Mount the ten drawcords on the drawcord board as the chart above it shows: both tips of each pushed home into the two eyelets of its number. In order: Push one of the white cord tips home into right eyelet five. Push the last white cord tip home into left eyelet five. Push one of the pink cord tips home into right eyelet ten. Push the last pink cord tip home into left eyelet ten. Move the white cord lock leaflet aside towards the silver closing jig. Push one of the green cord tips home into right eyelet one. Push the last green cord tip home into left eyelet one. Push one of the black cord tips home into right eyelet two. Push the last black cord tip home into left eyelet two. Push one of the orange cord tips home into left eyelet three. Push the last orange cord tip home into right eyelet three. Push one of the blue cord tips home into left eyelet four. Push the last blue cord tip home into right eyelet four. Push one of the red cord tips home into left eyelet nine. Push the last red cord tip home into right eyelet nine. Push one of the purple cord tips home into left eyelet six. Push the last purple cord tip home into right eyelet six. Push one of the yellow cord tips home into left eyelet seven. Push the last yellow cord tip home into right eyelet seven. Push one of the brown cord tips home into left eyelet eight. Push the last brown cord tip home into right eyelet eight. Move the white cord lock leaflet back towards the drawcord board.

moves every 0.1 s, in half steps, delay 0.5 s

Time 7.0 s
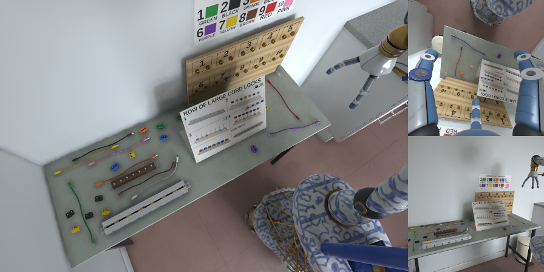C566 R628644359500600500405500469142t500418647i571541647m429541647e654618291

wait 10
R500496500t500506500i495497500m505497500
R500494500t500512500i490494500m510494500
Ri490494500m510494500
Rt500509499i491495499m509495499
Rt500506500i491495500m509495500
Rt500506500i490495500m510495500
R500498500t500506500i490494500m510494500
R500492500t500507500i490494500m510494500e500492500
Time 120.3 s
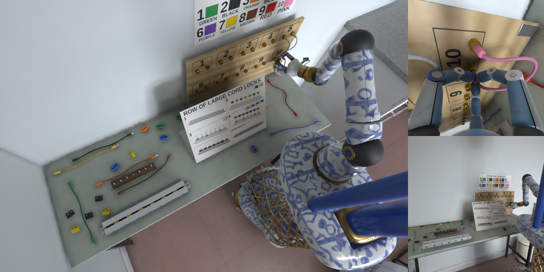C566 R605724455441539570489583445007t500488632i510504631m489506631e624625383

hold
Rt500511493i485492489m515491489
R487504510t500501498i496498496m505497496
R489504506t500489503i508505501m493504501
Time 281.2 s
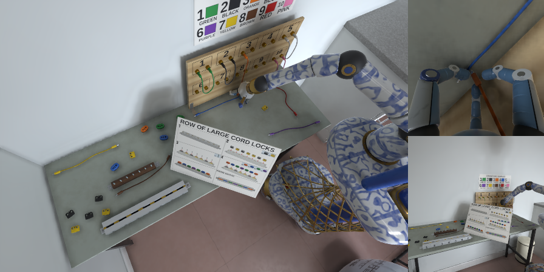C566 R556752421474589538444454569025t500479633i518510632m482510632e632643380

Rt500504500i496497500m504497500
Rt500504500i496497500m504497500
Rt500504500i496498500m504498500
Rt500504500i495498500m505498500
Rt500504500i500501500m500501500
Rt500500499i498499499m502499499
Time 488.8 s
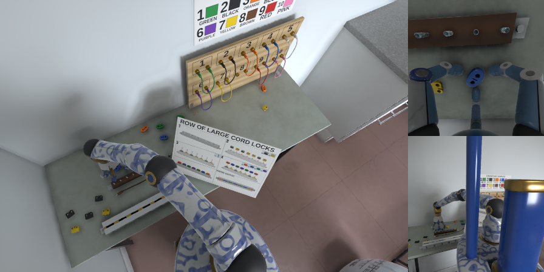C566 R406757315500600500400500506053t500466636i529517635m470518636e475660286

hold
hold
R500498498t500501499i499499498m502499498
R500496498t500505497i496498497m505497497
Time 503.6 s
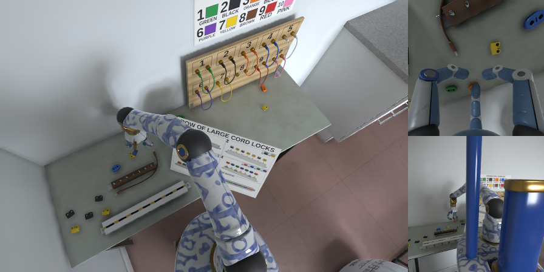C566 R434738340494600502408494539026t500478632i518510632m482510632e499638298

hold
R503496493501494504500t500498500i502501500m498501500
R508492487501486508500t500492500i507504500m493504500
R518490473500474516500t500487502i511507503m489507503
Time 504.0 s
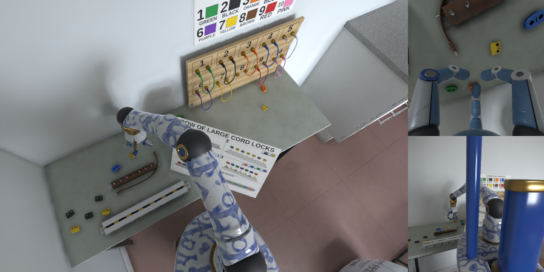C566 R434738340494600502408494539023t500480632i516509632m484509632e499638298

R523492462501464522500t500486506i515509509m485509509
R526496458504460526500t500483514i516510514m484509514e581468512
R524502456506460525500t500487512i512507511e579480513
R517504467505468519500
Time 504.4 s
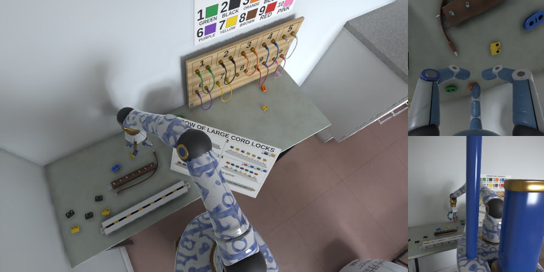C566 R434737339492600503407492537026t500479632i518510632m482510632e501636298

R511506478502480512500
R504506489501492506500t500499500
Rt500500499
R502500500
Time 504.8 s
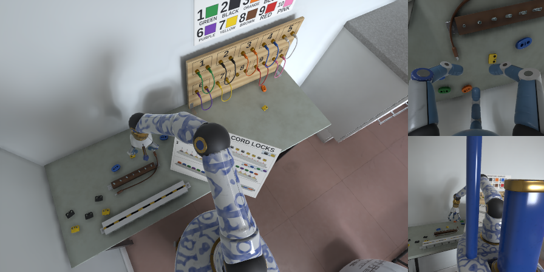C566 R439736331476597502404476512065t500460642i535521643m465520643e516629300

hold
R500502500
R502512498t500499500
R502526498
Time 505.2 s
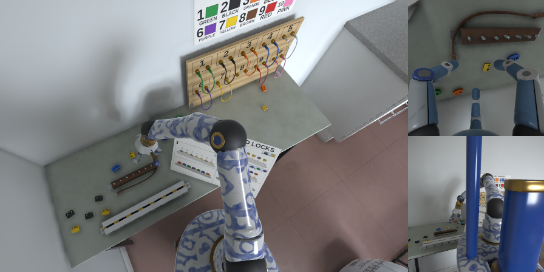C566 R440737327469595501405469499074t500455647i539523646m461522647e521629301

R503542495
R503548495498500498500
R502540500
R499528506
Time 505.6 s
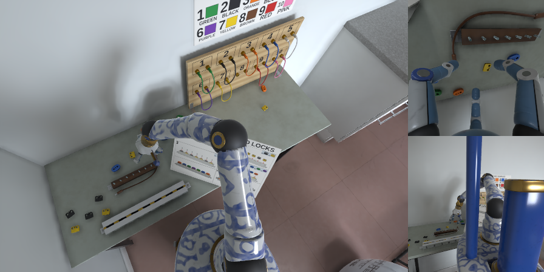C566 R440737327469595500405469500074t500456646i539523646m461522647e520629301

R494514513
R491504520
R488500526
R484500531
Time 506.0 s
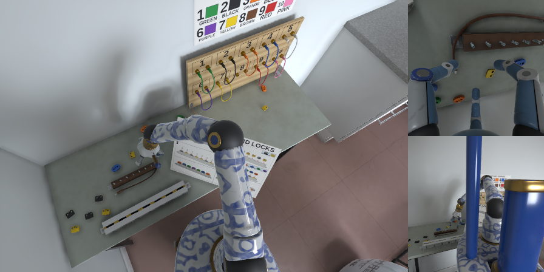C566 R441746326469595499405469500074t500455646i539523646m461522647e518635303

R483500533
R484500531
R488498526
R490498518
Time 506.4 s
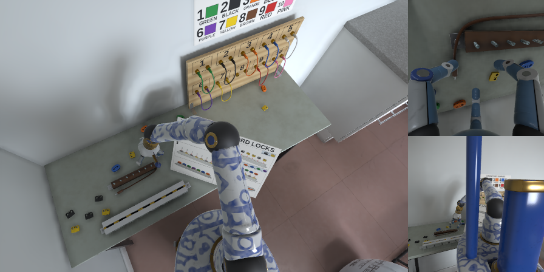C566 R440749330470595499405470500074t500455646i539523646m461522647e517639305

R493498509
R499500504
hold
hold
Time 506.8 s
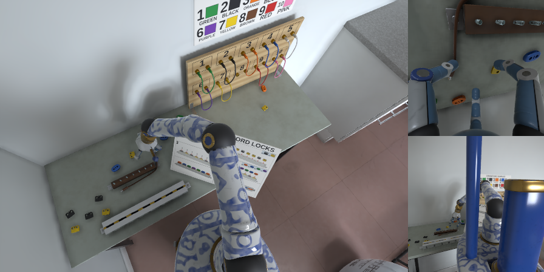C566 R436749336470595499405470500074t500455646i539523646m461522647e515644306

R500492498t500504497i498498499m503499498
R501484496t500509492i493496492m507496491
R503474493504494501500t500512488i489494487m511494486
R505466493510482501500t500512489i490494488m510494488
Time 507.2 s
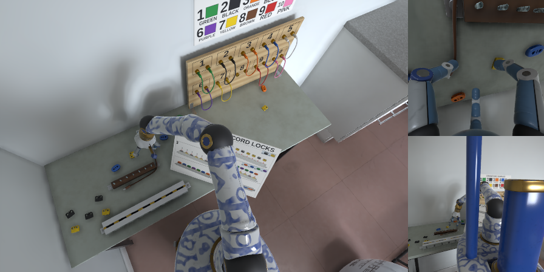C566 R435749338469595499405469500074t500455646i539523646m461522647e515644306

R507470495518464497500t500509493i491494492m509495493
R510478497527448494500i491494497m509495498e511476494
R514488498535430489500i494496499m505497499e509480495
R516494498540418486500t500502500i495498500m504497500e505480493
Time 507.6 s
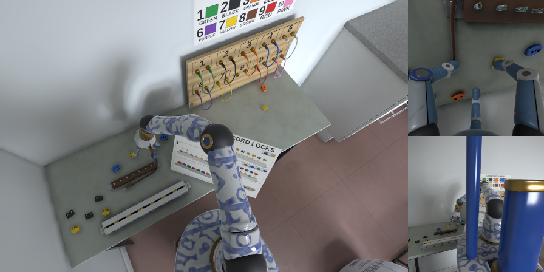C566 R435747338469595500405469500062t500461641i534520643m466519642e516642305

R516500500540414482500t500505500i496498500m504498500
R514502500540414480500t500507500m503498500
R514502500539414478500t500503499i498499499m502499499
R516500500539414474500t500501500i499499500m501500500
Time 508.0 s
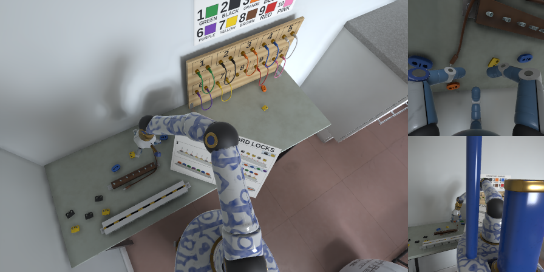C566 R437741337471595506409474467037t500472633i523513633m478513633e518636304

R516500500538414470500t500499500m501499500
R514502498536416470500t500501499i496498498m504498498e488484490
R514502500532424471500t500500501i499500500m500499500e489486492
R512500500526436472500t500503500i497499499m503499499e487488492
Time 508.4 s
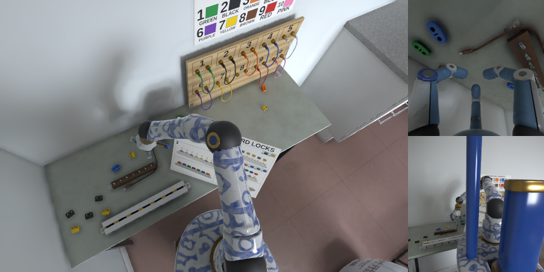C566 R441741337475595517447501415027t500478632i518511632m482511632e517632302

R508500501519456479500t500501501i502501501m498501501e489490492
R504500499512472488500
R502500500505486493500m498501501
R502500500
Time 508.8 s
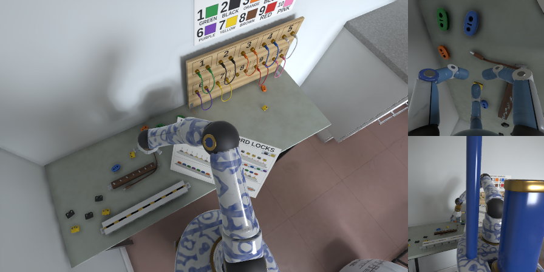C566 R444742337479593529510532406024t500478632i517509632m484509632e515628300

hold
hold
R500498500500512500500
R498498498498526500500
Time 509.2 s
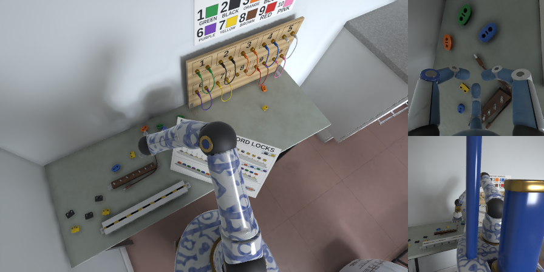C566 R446742337481592535541540418024t500479633i517510632m483510632e513627299

R495498497498540500500
R495498497498548500500
R497498496498544500500
R498500498500532500500
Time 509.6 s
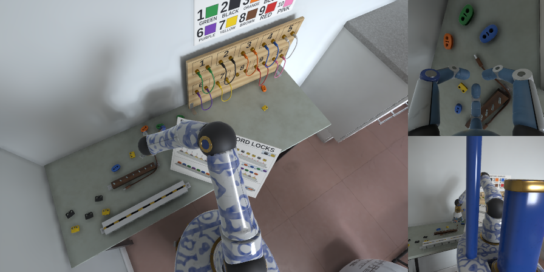C566 R446742337482592535541539418025t500479633i518510632m482510632e513627298

R500500500500518500500
hold
hold
R499514506510498499500e488510500
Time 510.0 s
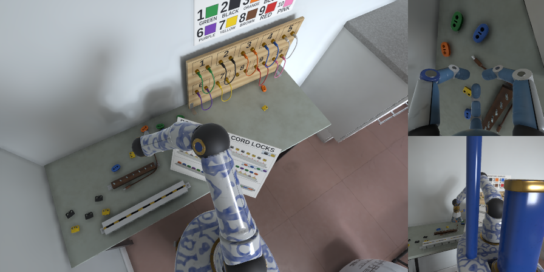C566 R445742337493593537516538409025t500479633i518510632m482510632e507628297

R498532514520498499500
R499546520526498500500
R499552522526500500500
R496544517518500501500
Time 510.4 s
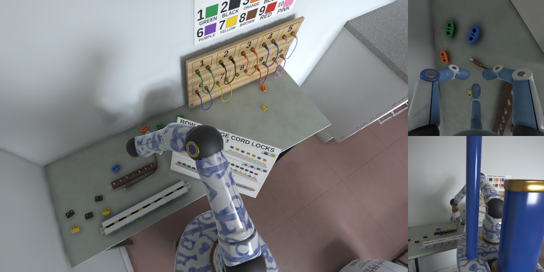C566 R446742337497593537505537407025t500479633i518510632m482510632e505628297

R497532510
R501520506
R501514504
hold
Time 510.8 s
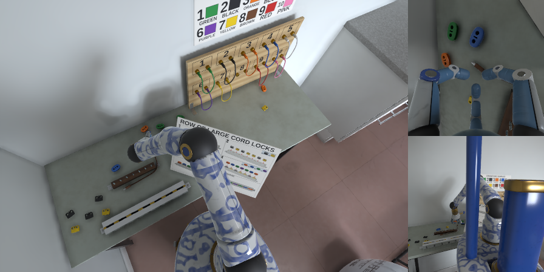C566 R446749341497587550506550413025t500479633i518510632m482510632e498634296

hold
hold
R500502500t500506500i496498500m504498500
R500504500
